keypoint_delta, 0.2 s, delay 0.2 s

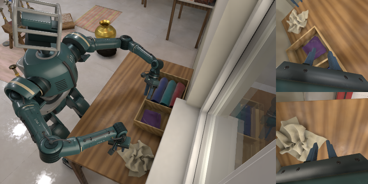R -39 1024 457, -1 100 0, -98 -1 20, 28. L 120 951 792, -23 84 -49, -35 39 85, 40. Base. Camera 1102, 5 76 65, 100 -6 0

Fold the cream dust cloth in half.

R503518508501500500501500500 L483507518472473460499474475
